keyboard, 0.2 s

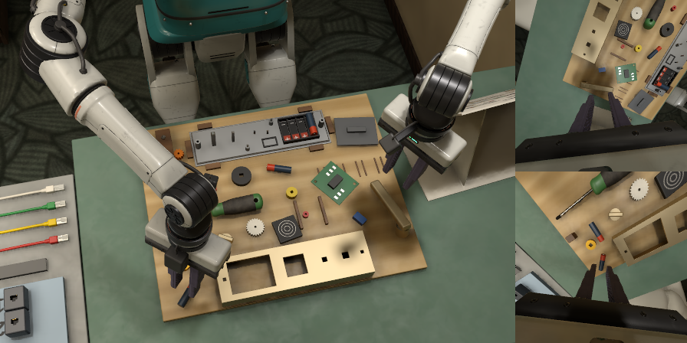R -98 1035 300, -9 98 -18, 89 0 -47, 24. L 277 955 481, 0 100 0, -72 0 70, 34. Base. Camera 1904, 2 89 45, 100 -3 0

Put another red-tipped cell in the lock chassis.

R> d1 f15
